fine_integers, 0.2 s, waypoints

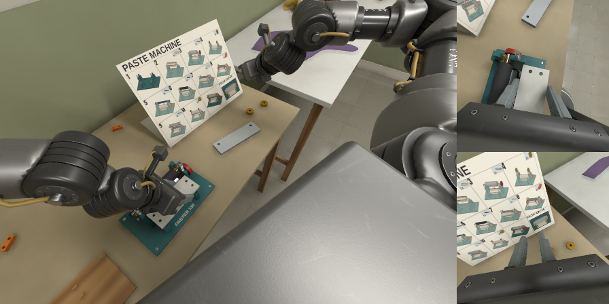R 558 -442 998, 74 -6 -67, -9 -100 0, 24. L 366 -74 899, 16 -47 -87, -95 -31 0, 55. Base. Camera 109 -43 1393, 47 -34 -81, -59 -80 0
55813,-44161,99819,28394,-1217,12553,2377,36598,-7394,89877,22426,-16338,6045,5499,0,0,0

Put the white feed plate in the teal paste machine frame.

55814,-44146,99823,28395,-1217,12552,2377,36653,-7362,89395,22432,-16335,6043,4537,5,0,-3
